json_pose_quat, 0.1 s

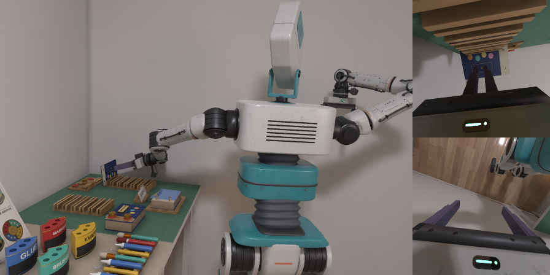R 286 -335 375, 0 0 -100, 0 100 0, 128. L 576 696 87, 24 91 -34, -97 26 0, 16. Base. Camera -1027 360 561, 98 -8 -17, -7 -100 6
{"right": {"position": [0.286, -0.335, 0.375], "rotation": [0.000, 0.001, 1.000, 0.000], "gripper": 0.128}, "left": {"position": [0.576, 0.696, 0.087], "rotation": [0.457, -0.498, 0.648, 0.352], "gripper": 0.016}, "base": [0.000, 0.000, 0.000]}

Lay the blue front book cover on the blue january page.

{"right": {"position": [0.285, -0.335, 0.375]}, "left": {"position": [0.575, 0.696, 0.080], "rotation": [0.456, -0.498, 0.649, 0.350]}}
